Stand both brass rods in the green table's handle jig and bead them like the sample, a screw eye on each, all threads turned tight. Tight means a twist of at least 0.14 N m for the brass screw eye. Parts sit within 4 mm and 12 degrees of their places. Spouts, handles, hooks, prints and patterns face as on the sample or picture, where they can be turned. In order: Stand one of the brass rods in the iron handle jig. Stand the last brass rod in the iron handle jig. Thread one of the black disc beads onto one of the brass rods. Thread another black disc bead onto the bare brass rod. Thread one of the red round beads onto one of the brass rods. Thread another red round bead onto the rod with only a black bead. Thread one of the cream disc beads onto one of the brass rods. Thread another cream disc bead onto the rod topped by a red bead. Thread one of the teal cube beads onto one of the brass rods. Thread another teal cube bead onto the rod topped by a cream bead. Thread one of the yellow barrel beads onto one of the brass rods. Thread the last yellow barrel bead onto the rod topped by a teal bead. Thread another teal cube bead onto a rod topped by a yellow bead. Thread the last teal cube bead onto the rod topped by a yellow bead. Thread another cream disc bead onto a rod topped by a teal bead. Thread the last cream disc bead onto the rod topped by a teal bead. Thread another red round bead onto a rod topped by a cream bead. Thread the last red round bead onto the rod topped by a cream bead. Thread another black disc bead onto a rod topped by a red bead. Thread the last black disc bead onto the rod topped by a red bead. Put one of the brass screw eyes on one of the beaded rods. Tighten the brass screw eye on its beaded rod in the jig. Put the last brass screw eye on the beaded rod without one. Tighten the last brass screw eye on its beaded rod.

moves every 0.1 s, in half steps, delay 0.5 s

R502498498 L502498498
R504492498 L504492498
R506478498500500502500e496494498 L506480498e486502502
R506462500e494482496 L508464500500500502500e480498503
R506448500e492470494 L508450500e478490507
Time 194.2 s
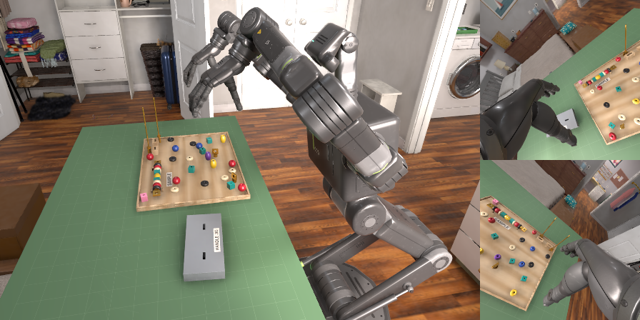C530 R467601560500600500402500479096t515488623i521606624m504606625r487607622l472604602e529600615 L485586461500600500598500521096t515512623i521394624m504394625r487393622l472396602e540560396

R506444498e490464492 L506444500e484482509
R504444498e492460492 L504444498e488476510
R502446498e496456494 L502448498e492472510
R500450498e500456496 L502452498e496470508
R502456498e502460498 L502456498e498470506
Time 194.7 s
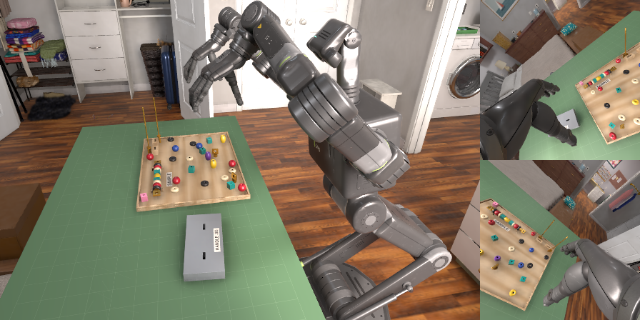C530 R467596561499600500402499479096t515488623i521606624m504606625r487607622l472604602e528598615 L486582461500600500598500521096t515512623i521394624m504394625r487393622l472396602e538560396

R502454498e500460496 L500454498e496470508
R502454498e502458496 L500454498e496470508
R500454498e500460496 L500456498e496472508
R500458498e498464496 L500460496e494474506
R500454496e496462494 L500456496e492474508
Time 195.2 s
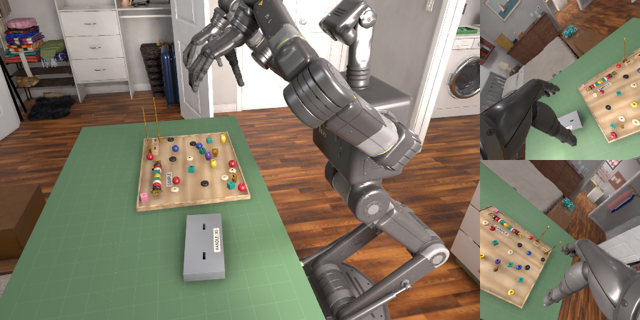C530 R468584561499600500402499479096t515488623i521606624m504606625r487607622l472604602e527588613 L486569461499600500598501521096t515512623i521394624m504394625r487393622l472396602e535554398

R500454496e498460496 L500456496e490476510
R500462498e500464498 L500464498e486482510
R500478498e500478500 L500478498e484496507
R500490498500500498500e498492498 L500490498e486504508
L500500498500500498500e492510504
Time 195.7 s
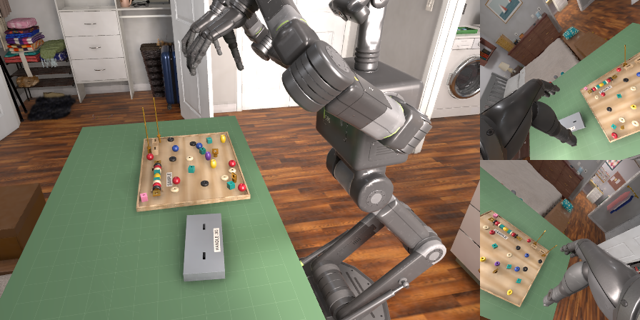C530 R467573561499600500402499479096t515488623i521606624m504606625r487607622l472604602e526579612 L486559461500600500598500521096t515512623i521394624m504394625r487393622l472396602e535547400

L502500498
hold
hold
hold
B500501506
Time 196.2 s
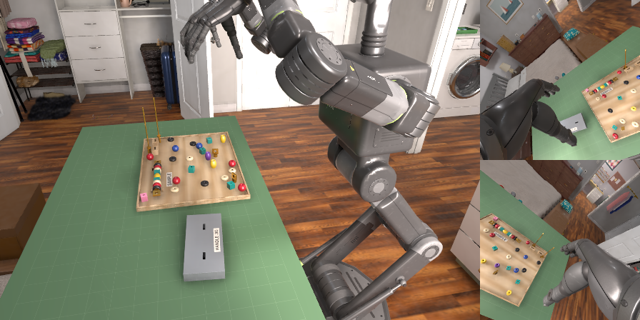C530 R467568561500600500402500479096t515488623i521606624m504606625r487607622l472604602e526572611 L485553461500600500598500521096t515512623i521394624m504394625r487393622l472396602e532544402

B500502519
B500503535
B499504549
B499505561
B499506569
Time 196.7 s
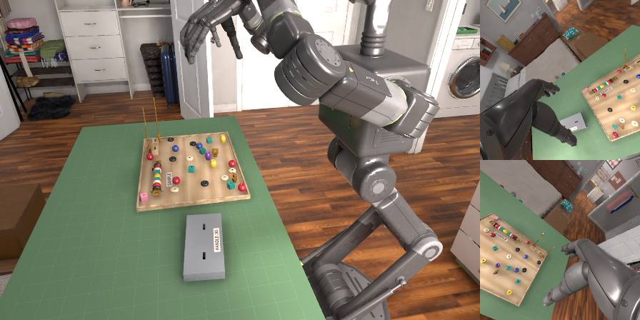C530 R467568560500600500402500479096t515488623i521606624m504606625r487607622l472604602e526572611 L485553461500600500598500521096t515512623i521394624m504394625r487393622l472396602e531545402

B499507574
B499507575
B499507573
B499506565
B500505556
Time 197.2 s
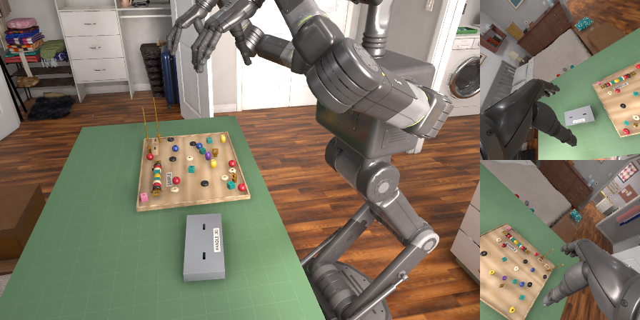C530 R458568538500600500407500463096t515488623i521606624m504606625r487607622l472604602e511572599 L492553443501600500593500537096t515512623i521394624m504394625r487393622l472396602e544545393

B500503542
B500502527
B500501512
hold
hold
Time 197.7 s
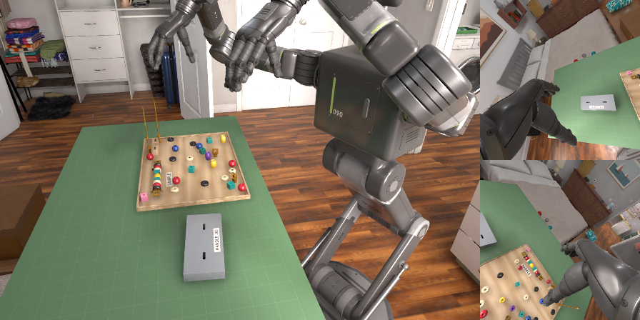C530 R452568500500600500419500441096t515488623i521606624m504606625r487607622l472604602e487572572 L509553416500600500581500559096t515512623i521394624m504394625r487393622l472396602e573545382

hold
R504498498
hold
hold
hold
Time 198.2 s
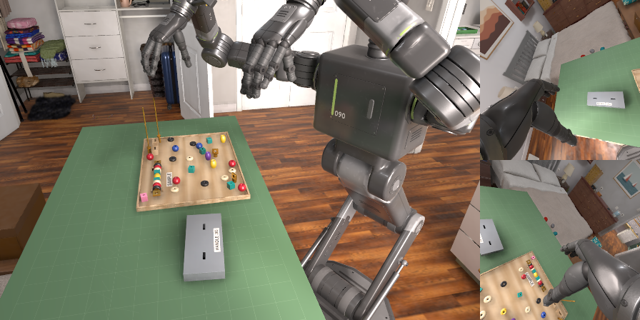C530 R452567490500600500423500436096t515488623i521606624m504606625r487607622l472604602e481572562 L514553410500600500577500564096t515512623i521394624m504394625r487393622l472396602e583545379

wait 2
R504498496498500498500
R508500490494500496500
R513502482488500490500
R519504477484502485500
R523504471481502479500e506502506
R529502467477502475500e506500510
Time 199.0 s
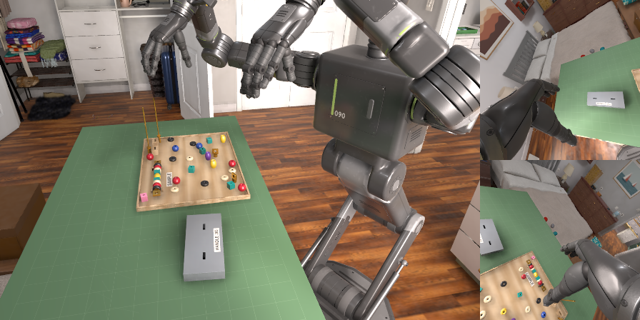C530 R452568490500600500423500436096t515488623i521606624m504606625r487607622l472604602e481572562 L514553410500600500577500564096t515512623i521394624m504394625r487393622l472396602e582545379

R533498461471504469500e508502514
R539496457467506461500e510506514
R543492455463508453500e507508516
R547484453462510447500e507510516
R549474454458514439500e509510518
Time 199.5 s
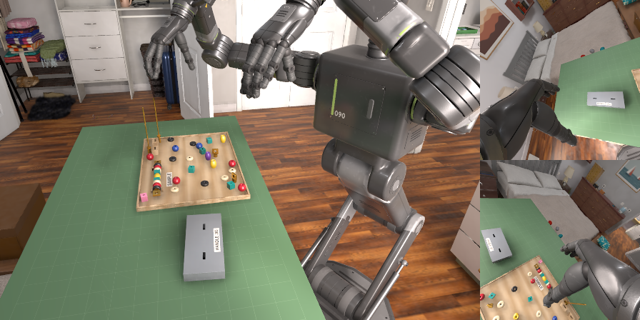C530 R455569485510599490423501436096t515488623i521606624m504606625r487607622l472604602e481573562 L514553410500600500577500564096t515512623i521394624m504394625r487393622l472396602e582545379

R549464456458516429500e509508522
R543452461457518419500e511508520
R535440467457520409500e513510522
R523428473457522399500e513510522
R505420480459524391500e515508526
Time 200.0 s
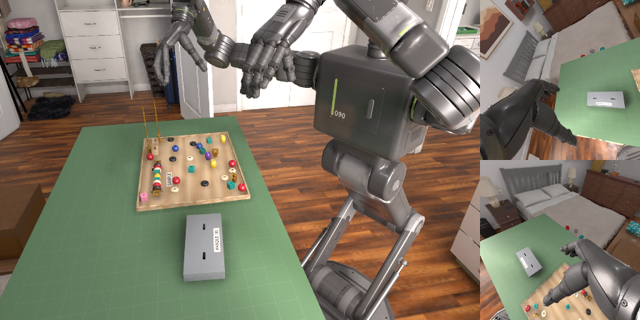C530 R465567474539584463421510439096t515488623i521606624m504606625r487607622l472604602e483574566 L514553410500600500577500564096t515512623i521394624m504394625r487393622l472396602e582545379

R484416489460524383500e515508522
R460416501462524375500e515508522
R438420512462522367500e517506525
R415430523462522361500e519504527
R397444535460520359500e519502529
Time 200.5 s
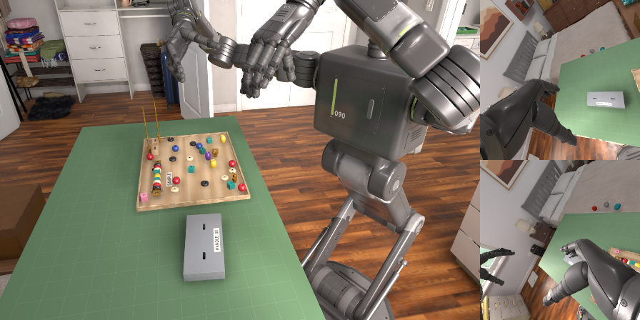C530 R475553464570524433430541442096t515488623i521606624m504606625r487607622l472604602e485576571 L514553410500600500577500564096t515512623i521394624m504394625r487393622l472396602e582545379

R384462548458518359500
R376480558456516359500
R378500566454514360500
R384516572450512362500
R398532575448510368500
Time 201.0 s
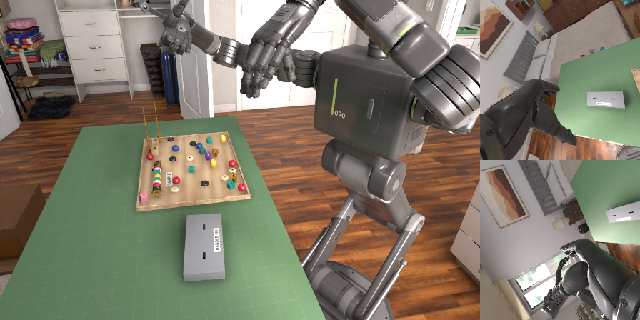C530 R462530465532438428482570431096t515488623i521606624m504606625r487607622l472604602e489578576 L514553410500600500577500564096t515512623i521394624m504394625r487393622l472396602e582545379

R414544573448510372500
R432554570448508378500
R452562563448508382500
R470568555448508386500
R489574546450508388500
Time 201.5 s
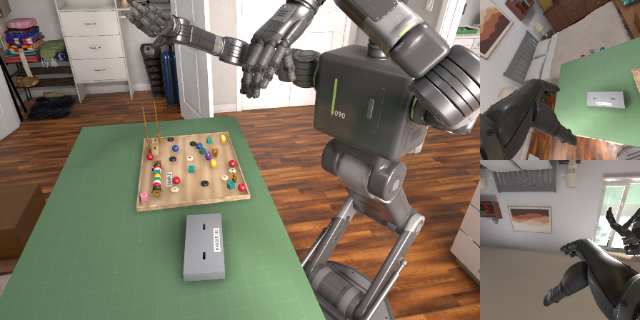C530 R430527481438434458535525410096t515488623i521606624m504606625r487607622l472604602e495578582 L514553410500600500577500564096t515512623i521394624m504394625r487393622l472396602e582545379

R505576538451508394500
R521576531455508399500
R531574529461510401500
R541570527467510405500
R545564529473510413500
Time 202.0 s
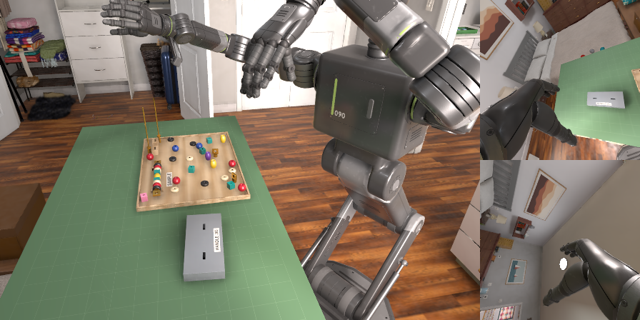C530 R412544499403508478516452414096t515488623i521606624m504606625r487607622l472604602e500577588 L514553410500600500577500564096t515512623i521394624m504394625r487393622l472396602e582545379

R547558536479512419500
R547552546484512425500
R544544555492512432500
R540538567498510440500
R536532577504508450500
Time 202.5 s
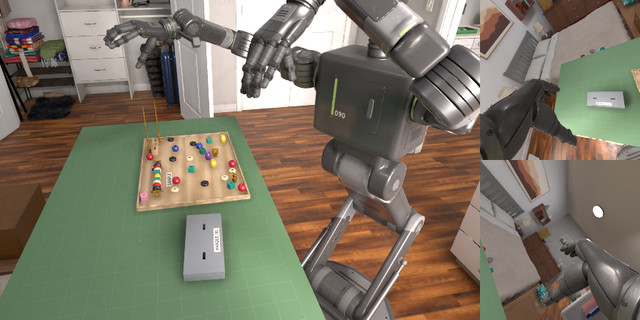C530 R418565507436571470457435438096t515488623i521606624m504606625r487607622l472604602e506574592 L515553411500600500577500564096t515512623i521394624m504394625r487393622l472396602e582545379

R531526585507504458500
R527520585511502468500
R523512581511500474500e526484511
R522508571509498482500e522482509
R518502559506498486500e522488509
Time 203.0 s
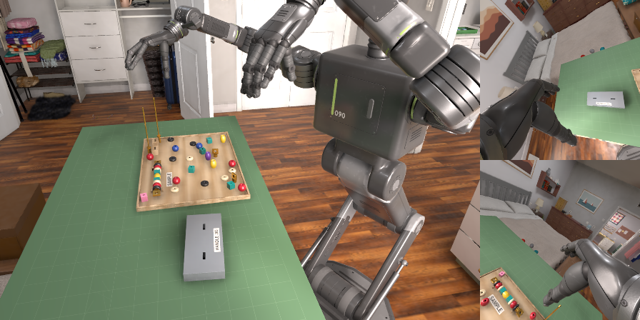C530 R431579518483591463420465451096t515488623i521606624m504606625r487607622l472604602e512572596 L515553411500600500577500564096t515512623i521394624m504394625r487393622l472396602e582545379

R517500545504498490500e516490507
R511498528504498492500
R505498516
R502498504
hold
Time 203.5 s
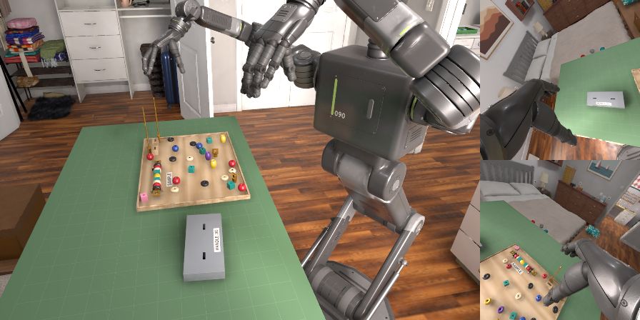C530 R438584539507595469413491451096t515488623i521606624m504606625r487607622l472604602e519569599 L515553411500600500577500564096t515512623i521394624m504394625r487393622l472396602e582545379

hold
hold
hold
hold
R500496494
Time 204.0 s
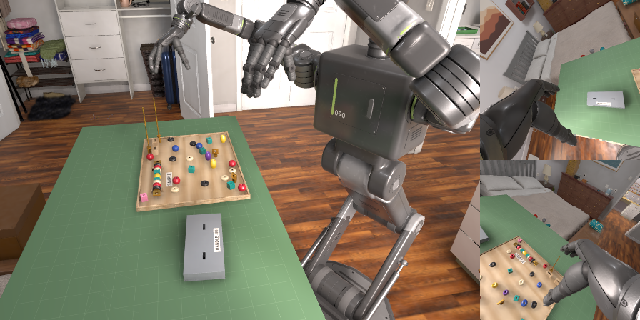C530 R441584546513595471414497450096t515488623i521606624m504606625r487607622l472604602e522567600 L515553411500600500577500564096t515512623i521394624m504394625r487393622l472396602e583545379

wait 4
Ri499500500m500491500r500498500
Ri497500500m500470494r500475500l501490505
Ri495500500m501448474r501445484l504460505
Ri495500500m502451454r502442458l507438483
Rm502472458r502465448l506450456
Rm501492477r501489464l503478457
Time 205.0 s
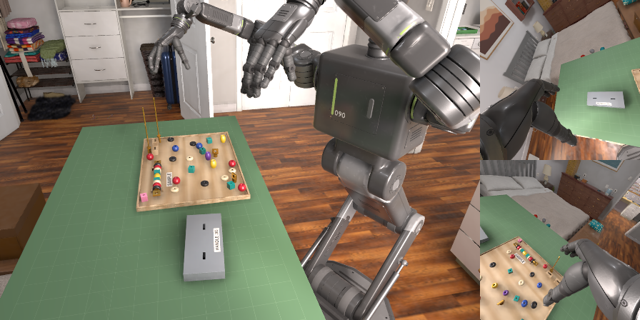C530 R441584546513595471414496450096t515488623i521606624m504606625r487607622l472604602e522567600 L515553411500600500577500564096t515512623i521394624m504394625r487393622l472396602e583545379

Rl500499478
Rm500500498r501500496l500501494
Rl501500498
Rl501500498
hold
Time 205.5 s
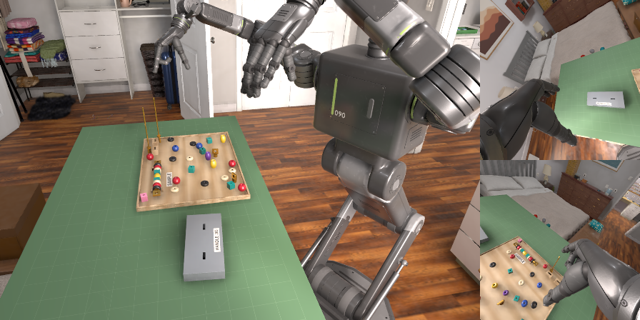C530 R441584546513595471414497450072t515488623i515605624m506545582r489541581l478540585e522567600 L515553411500600500577500564096t515512623i521394624m504394625r487393622l472396602e583545379

Rl500500498
hold
Rl500500499
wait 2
R497520516t500503501i500491502 L524500485e530490487
R493542536t500509502i500486502 L551500470e565480472
R490564556t500511501i500484496 L575498458e591474465
R490574564t500512500i500488492 L583496455e603474467
R488584572t500509497i501490485 L586498453e609478471
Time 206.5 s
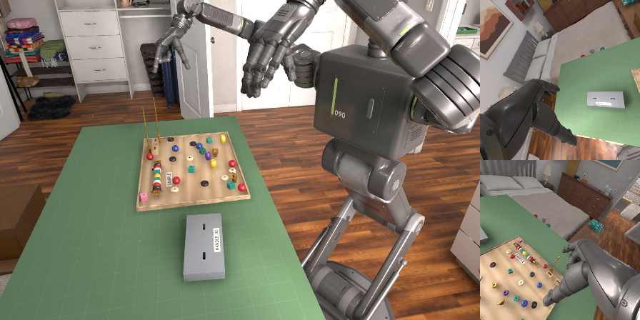C530 R441584546513595471414496450072t515488623i515605624m506544574r491540566l479539560e522567600 L515553411500600500577500564096t515512623i521394624m504394625r487393622l472396602e583545379

R486586572t500509492i501490487 L583500455e611482478
R484588574t500512484i501490491 L584500453e613486484
R484588572t500510485i501490497 L584500453e610494489
R476590559t501511490i501494499 L584500453e596510489
R469594543t501510496i500496500 L582500453e584522489
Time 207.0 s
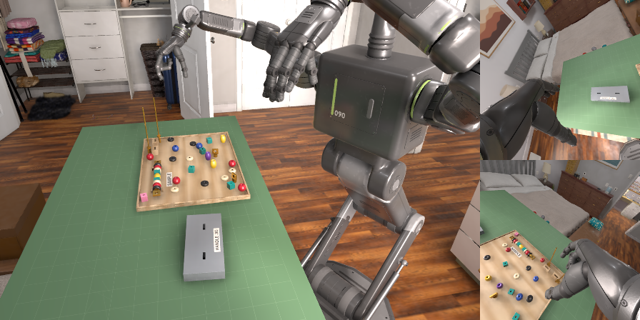C530 R439595555513595471414497450050t515500625i515586621m506544574r491540566l479539560e525568602 L526553404500600500577500564096t515512623i521394624m504394625r487393622l472396602e598541373

R454594513t500502499i500497499 L571500456
R440590484t500506498i502490496m500500498r499500498l500501498 L559500462
R431582458t500501500i500500501m500499500r499500500l500501500 L535500477
R432576444t501502500m500500501 L514500488
R442576440t501501501i499505502r500500501l500500501
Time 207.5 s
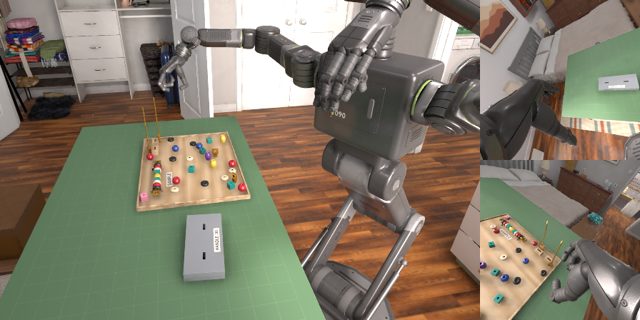C530 R436616573513595471414496450025t516517607i517570608m506544574r491540566l479539560e526573603 L547553394500600500577500564096t515512623i521394624m504394625r487393622l472396602e624539369

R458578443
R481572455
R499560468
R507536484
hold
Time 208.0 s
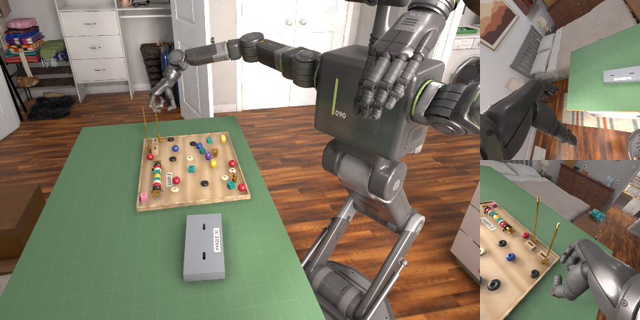C530 R422637569513595471414497450016t517524606i517567608m506543574r490540566l479539560e510578595 L559553387500600500577500564096t515512623i521394624m504394625r487393622l472396602e636544367

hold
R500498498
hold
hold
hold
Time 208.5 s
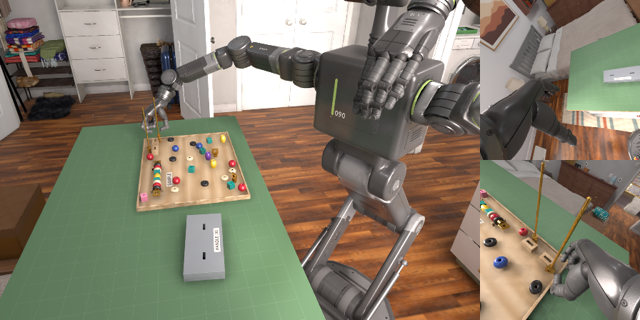C530 R417653560513595471414497450016t517525607i517569608m506544574r490540566l478539560e502580589 L559553387500600500577500564096t515512623i521394624m504394625r487393622l472396602e636544367

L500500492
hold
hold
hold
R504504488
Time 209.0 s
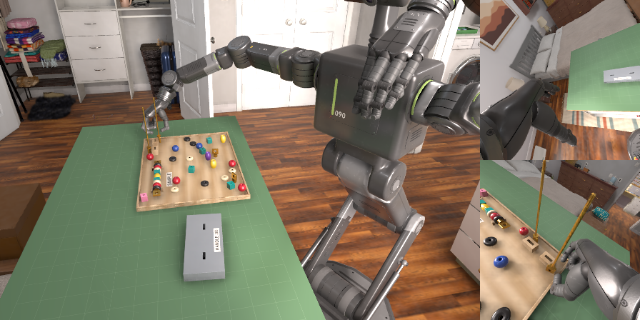C530 R417654560513595471414496450016t517525607i517569608m506544574r490540566l478539560e502580589 L559553387500600500577500564096t515512623i521394624m504394625r487393622l472396602e636544367

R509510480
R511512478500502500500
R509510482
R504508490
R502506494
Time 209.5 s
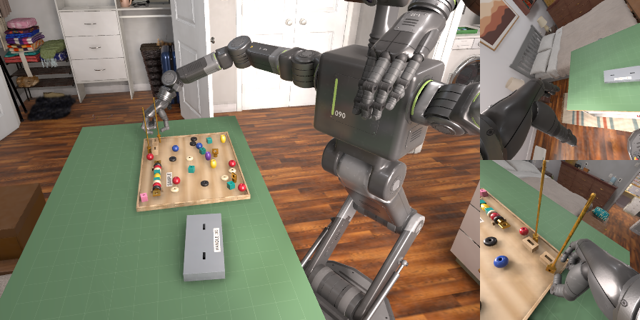C530 R417654560513595471414496450016t517525607i517569608m506544574r490540566l478539560e502580589 L559553386500600500577500564096t515512623i521394624m504394625r487393622l472396602e636544367

hold
hold
R500498498
hold
hold
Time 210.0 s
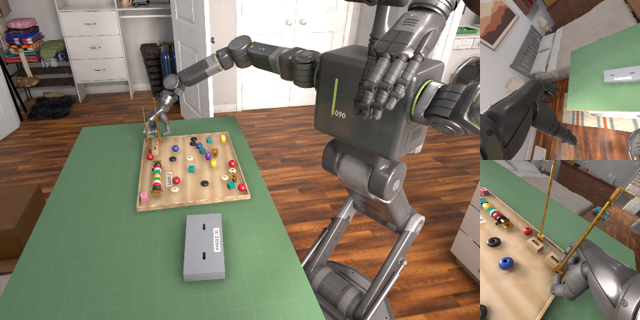C530 R419656557512595471413496451016t517525607i517569608m506544574r490540566l478539560e503580590 L559553386500600500577500564096t515512623i521394624m504394625r487393622l472396602e636544367

Rt500505500i500495500
hold
Ri501495500
Ri501495500
Rt500501500i501495500
Rt500502500i500495500
Rt500503500i500495500
Ri500497500
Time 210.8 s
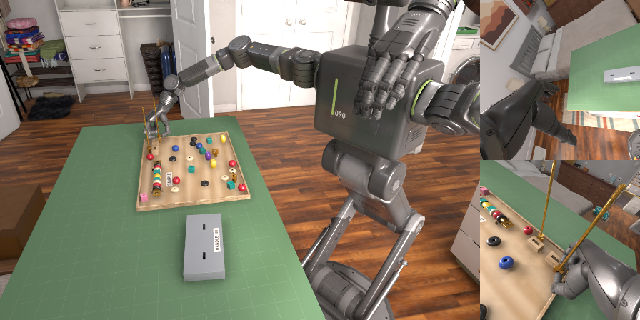C530 R419657557512595471413496451011t517529607i517565608m506544574r490540566l478539560e502580590 L559553386500600500577500564096t515512623i521394624m504394625r487393622l472396602e636544367

Rt500501498i500498498m500500499r500500499l501500499
Rt501502498i501496497m500500497r500500497l501500497
hold
Rt501504499m500500497r500500497l501500497
Rt500503499i501496499m500500497r500500497
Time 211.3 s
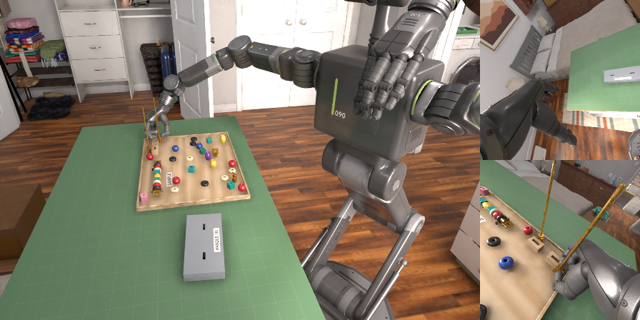C530 R419657557512595471413496451004t517532607i518559609m506544574r490540566l478539560e502580590 L559553386500600500577500564096t515512623i521394624m504394625r487393622l472396602e636544367

Rm500500497l500500498
Rm500500497r500500497l500500498
Rt500504498i501494497m500500497l500500498
R500490498t500507496i501492495m500500497r500501498l500501498
R500480498t500508496i501490495m500500497r500501498
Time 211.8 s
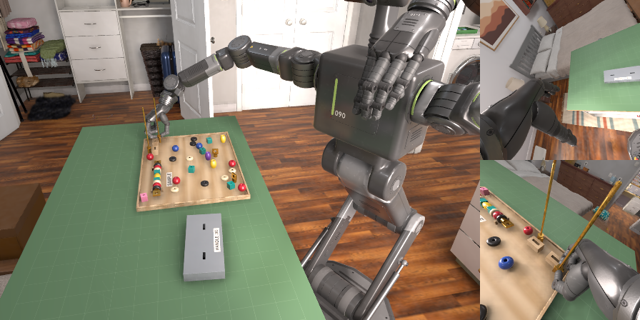C530 R419657557512595471413496451003t518533606i518558608m506544571r490540563l479539557e502580590 L559553386500600500577500564096t515512623i521394624m504394625r487393622l472396602e636544367

R500470498t501509496l500501498
R500466498i502490495m500501498r500501498
R500464498l500501499
R500462496
R504454494m500500499r500501499l500501499
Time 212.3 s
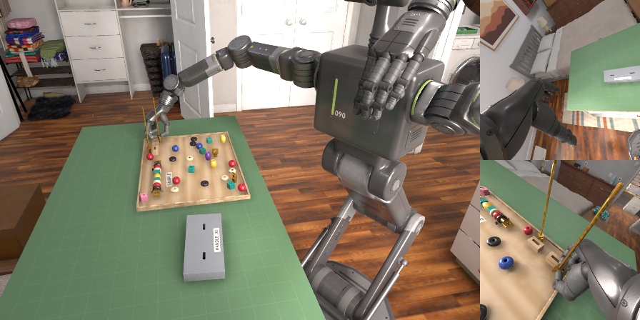C530 R419657557512595471413496451003t518533606i519558608m506544566r490540559l479540554e503580590 L559553386500600500577500564096t515512623i521394624m504394625r487393622l472396602e636544367

R512450490
R535460477500502500500
R557478462500504500500
R578492450500506500500
R586494443500506500500
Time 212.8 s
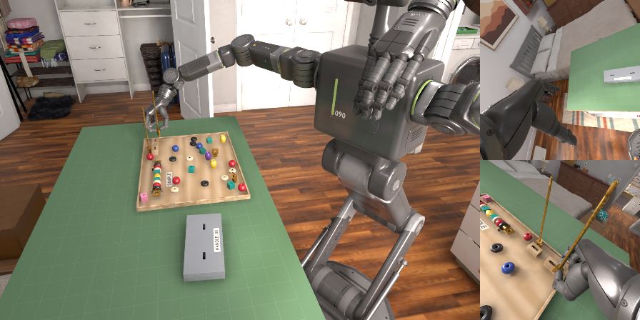C530 R419649557512595471413496451003t517533606i518557608m506545563r490541557l478541552e505579592 L559553386500600500577500564096t515512623i521394624m504394625r487393622l472396602e636544367

R594498437500508500500e555472526
R596498431500508498500
R592500423500508498500
R583498413500508498500
R567498402500508500500
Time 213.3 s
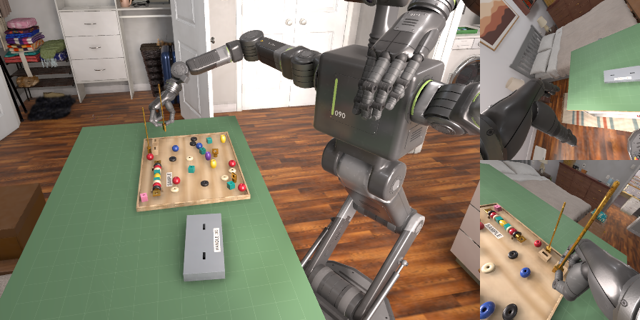C530 R428642551511595471412496453002t517533606i519557608m506545563r490542556l478542551e514575598 L559553386500600500577500564096t515512623i521394624m504394625r487393622l472396602e636544367

R551498396498508498500e474492487
R536500389498508498500
R526500385498508500500
R520498383500508500500
R520498381500510500500
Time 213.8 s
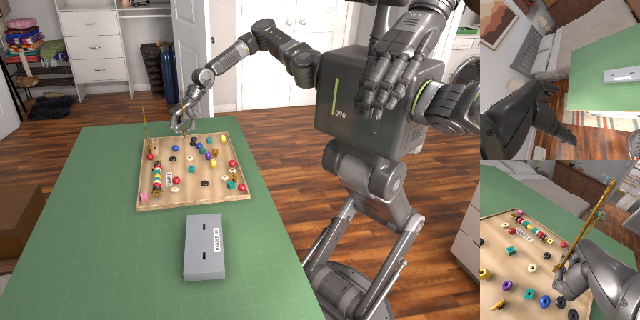C530 R450642534510595471409497459002t517533606i519557608m506545563r490542556l478542551e524565601 L559553387500600500577500564096t515512623i521394624m504394625r487393622l472396602e636544367

R520498381500510500500
R522498379500510502500
R522498379500508502500
R522498379500508500500
R522500381500508500500e419554393
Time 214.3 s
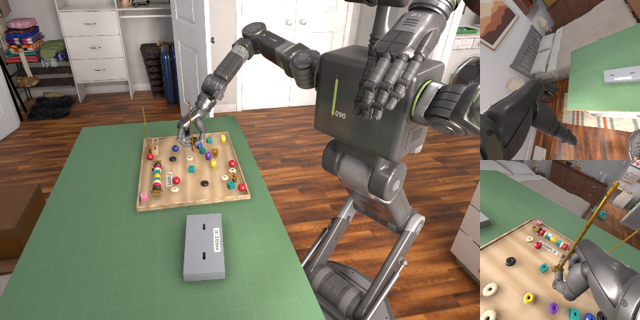C530 R459642508508595470407497464002t517533606i519557608m506545563r490542556l478542551e513571596 L559553386500600500577500564096t515512623i521394624m504394625r487393622l472396602e636544367

R522500381500508500500e426548380
R524500381500508500500e436544372
R524500381500508500500e448542366
R524498381500508500500e460538365
R524498381500508500500e470532361
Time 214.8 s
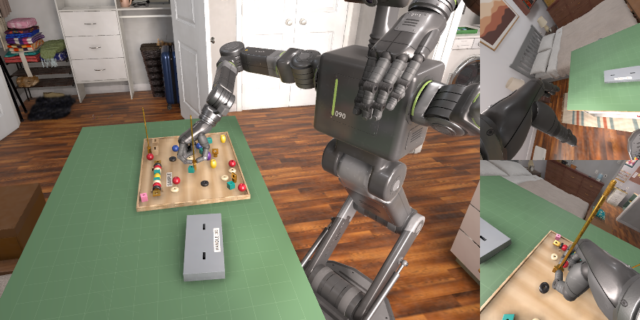C530 R464642479506595470404496471002t517533606i519557608m506545563r490542556l478542551e492585579 L559553386500600500577500564096t515512623i521394624m504394625r487393622l472396602e636544367

R524498383500508500500e482526363
R524500385500508500500e492520366
R522498385498508500500e504516368
R524500385500508500500e512514370 L500498502
R522496389500508502500e520508379
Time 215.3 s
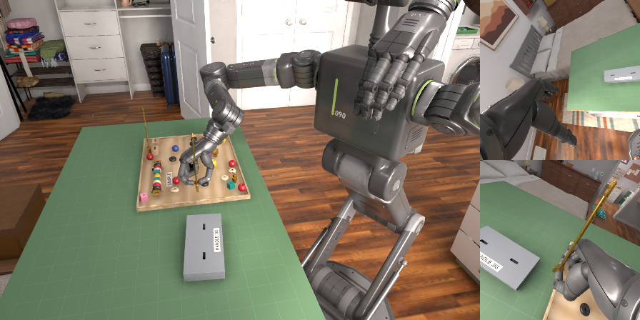C530 R469642450504595469403497478002t517533606i519557608m506545563r490542556l478542551e477596549 L559553386500600500577500564096t515512623i521394624m504394625r487393622l472396602e636544367

R521498399500508502500e526504389
R517502412498508502500e529504407
R516510426498506500500e530506423
R510522448e524510449
R507534470
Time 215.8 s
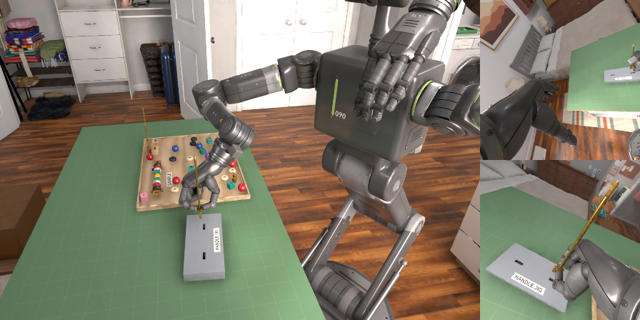C530 R474642422502595469401497484002t517533606i519557608m506545563r490542556l478542551e475601516 L559553386500600500577500564096t515512623i521394624m504394625r487393622l472396602e636544367

R502538490
R500532498
R500518502
hold
hold
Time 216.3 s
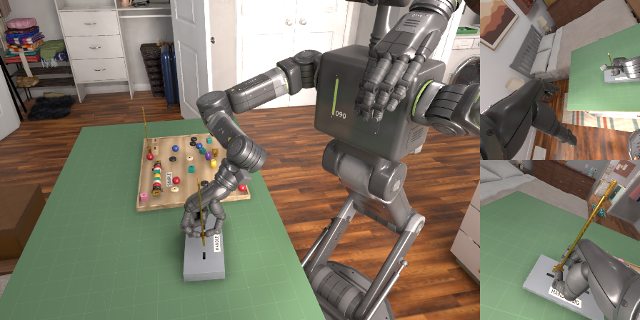C530 R478644400500595469401497490002t517533606i519557608m506545563r490542556l478542551e482602495 L559553385500600500577500564096t515512623i521394624m504394625r487393622l472396602e636544367

hold
hold
hold
hold
R500498506
